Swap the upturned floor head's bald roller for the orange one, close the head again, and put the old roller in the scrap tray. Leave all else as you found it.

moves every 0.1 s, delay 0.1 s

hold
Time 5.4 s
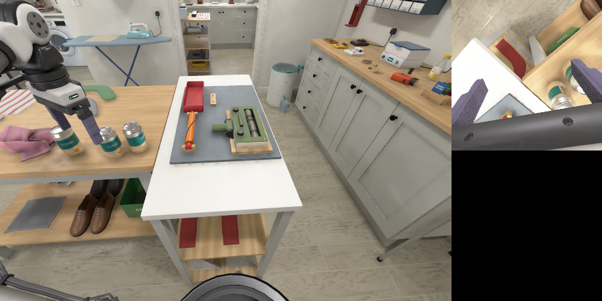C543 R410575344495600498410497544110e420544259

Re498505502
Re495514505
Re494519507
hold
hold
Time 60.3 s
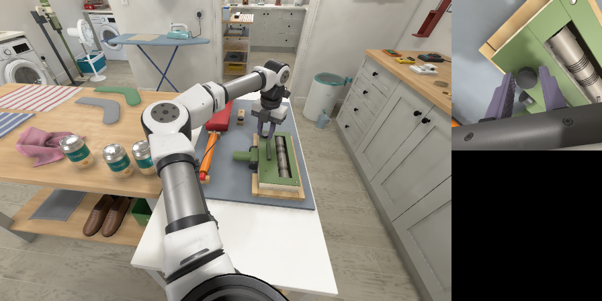C543 R538613389500600500575500434032e471558329

R500500500500559499500
R500501500500559499500
R500501500501560500500
R500500500501560500500
R500500500500559500500
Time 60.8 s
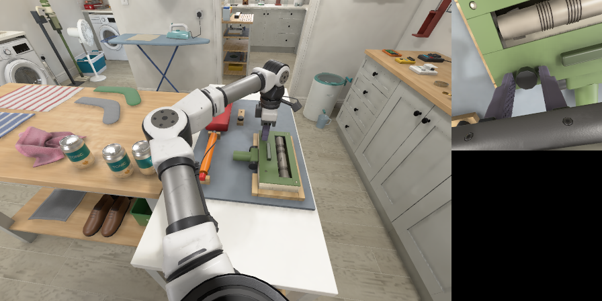C543 R538613389500600500473500404032e470562329

R500500500500559500500
R500500500500559500500
R500500500500559500500
R500500500500560500500
R500500500500555500468
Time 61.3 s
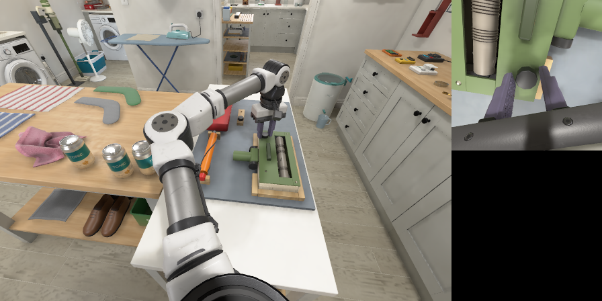C543 R538613390500600500402500482032e470565330

R500500500500527500500
R500500500500495500500
R500500500500467500500
R500500500500449500500
R500500500500442500500
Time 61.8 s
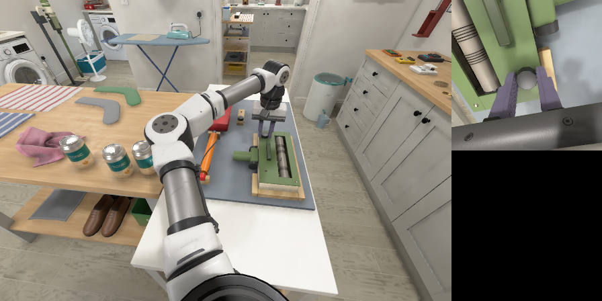C543 R538613389500600500400500507025e470565330

R500500500500441500500
R500500500500440501500
R500500500499440500500
R500500500499441500500
R500500500499441500500
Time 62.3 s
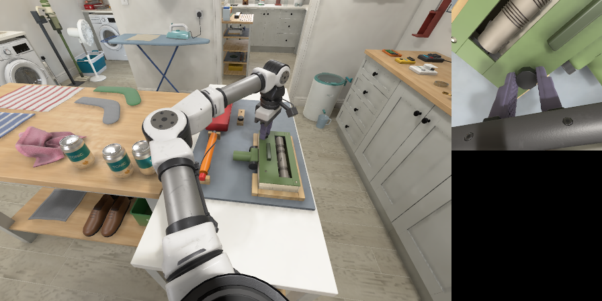C543 R538613390500600500450500414025e470562329

R500500500499440501500e502497500
R500500500499440501500
R500500500499441500500
R500500500499441500500
R500500500499440500500
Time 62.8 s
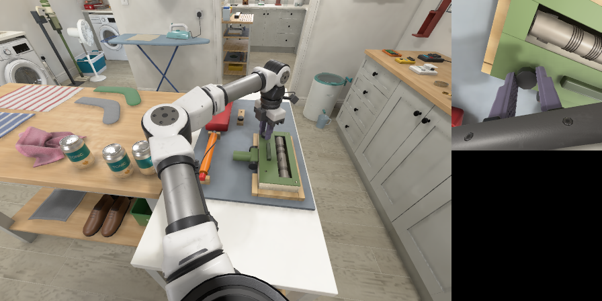C543 R538613390500600500556500417025e470560329

R500500500500440500500
R500500500500441500500
R500500500500441500500
R500500500500440500500
R500500500500440500500
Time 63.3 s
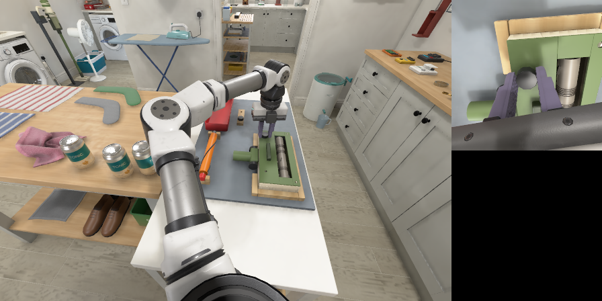C543 R538613390500600500599500514025e471555328

R500500500500441500500
R500500500500441500500
R500500500500441500500
R500500500500441500500
R500500500500440500500
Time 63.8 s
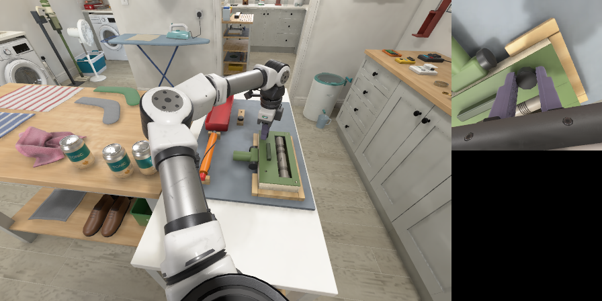C543 R538613390500600500530500595025e472550326

R500500500499445500510
R500500500500473500507
R500500500500505500500
R500500500500533500500
R500500500500551500500
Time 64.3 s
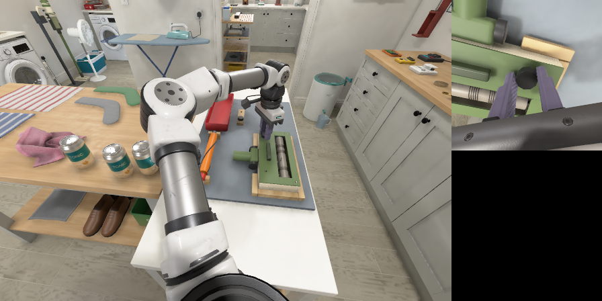C543 R538613389500600500468500595032e474546325

R500499500500558500500
R500500500500559500500
R500500501501559500500
R500500500501560499500
R500500500500560499500
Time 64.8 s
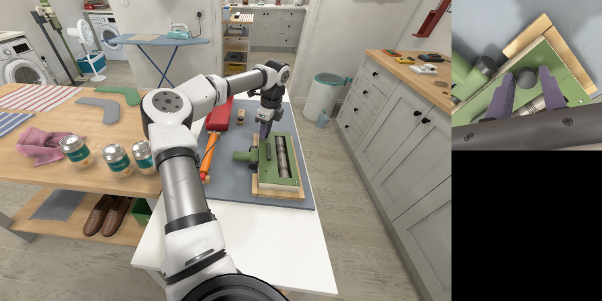C543 R538613390500600500566500575032e472551327

R500500500500559500500
R500500500500559500500
R500500500500560500500
R500500500501560500500
R500500500501559500500
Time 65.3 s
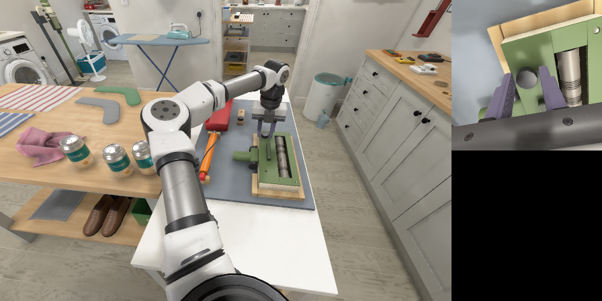C543 R538612390500600499596500473032e471557328

R500501500500559500500
R500501500500559500500
R500500500500559500500
R500500500500560500500
R500500500500560500500
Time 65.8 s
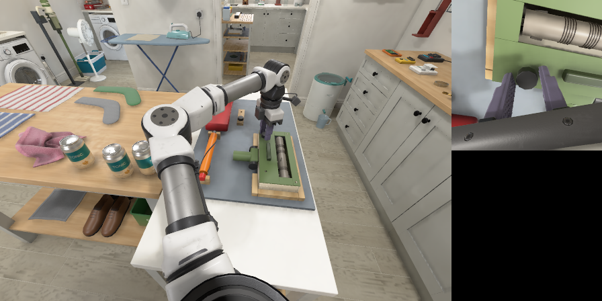C543 R538613390500600500518500402032e470561329

R500500500500559500500
R500500500500559500500
R500500500500559500500
R500500500500560500500
R500500500500560500500
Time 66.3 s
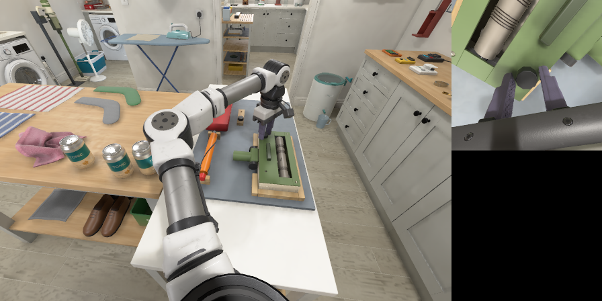C543 R538613390500600500419500441032e470564330

R500500500500559500500
R500500500500555500500
R500500500500535500500
hold
hold
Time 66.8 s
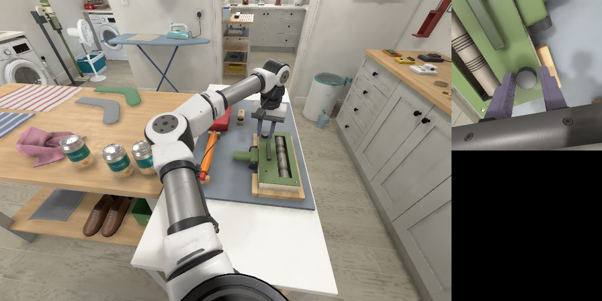C543 R538613390500600500406500533032e470566330

R500500500500500500500
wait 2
R500500500500492500468
R500500500500482500500
R500500500500465500500
R500500500500449500500
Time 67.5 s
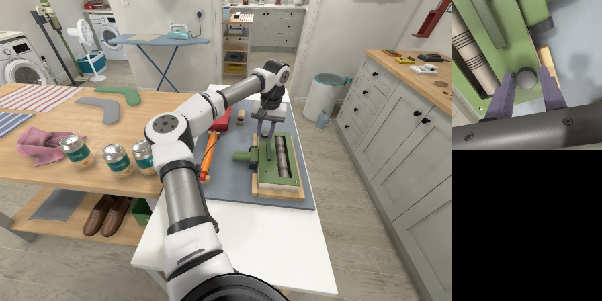C543 R538613390500600500403500522026e470566330

R500500500500442500500
R500500500500441500500
R500500500500441500500
R500500500499440500500e501498500
R500500500499440500500
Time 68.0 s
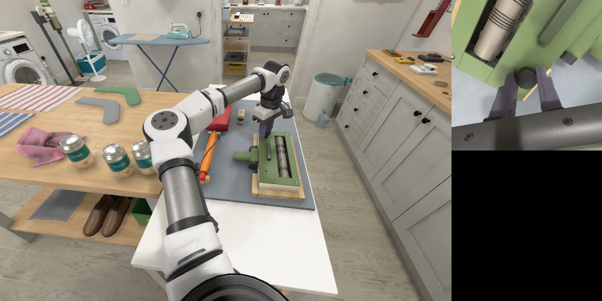C543 R538613390500600500431500427025e470563329

R500500500500441500500
R500500500500441500500
R500500500499440500500
R500500500499440500500
R500500500499441500500
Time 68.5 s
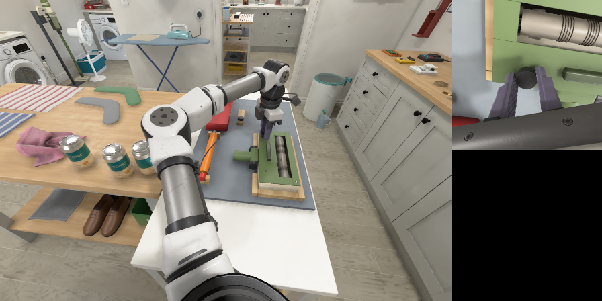C543 R538612390500600500536500407025e470560329

R500500500499441500500
R500500500499440500500
R500500500499440500500
R500500500500441500500
R500500500500441500500
